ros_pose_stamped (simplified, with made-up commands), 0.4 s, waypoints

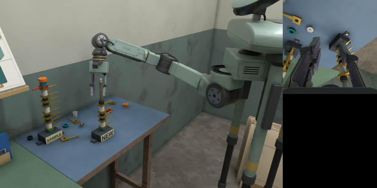R 788 -72 164, -3 34 -94, -100 -4 1, 38. Base. Camera 481 966 608, 9 -92 -39, -99 -11 3
pose: {position: {x: 0.7876, y: -0.0719, z: 0.1635}, orientation: {x: -0.710, y: 0.682, z: 0.129, w: 0.116}}
gripper: {position: 0.0384}
base: {forward: 0.0000, left: 0.0000, turn_left: 0.000}

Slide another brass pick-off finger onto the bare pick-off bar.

pose: {position: {x: 0.8553, y: -0.0693, z: 0.1097}, orientation: {x: -0.901, y: 0.427, z: 0.067, w: 0.033}}
base: {forward: -0.0002, left: -0.0001, turn_left: 0.000}
